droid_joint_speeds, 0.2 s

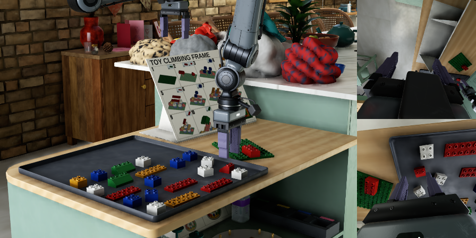R joints 40 60 -118 88 -16 -20 13, 196 -413 61, 0 0 -100, -99 -12 0, 48. L joints 23 -6 -13 82 1 -105 13, 546 118 326, 0 0 -100, 0 -100 0, 94. Torso joints 683. Base. Camera -1076 -1389 540, 72 66 -24, 68 -74 0

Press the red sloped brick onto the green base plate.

[-0.11, -0.05, -0.08, -0.10, 0.18, 0.02, -0.25, 0.48, 0.00, 0.00, 0.00, 0.00, 0.00, 0.00, 0.00, 0.00, -0.001, 0.000, 0.000, 0.00]
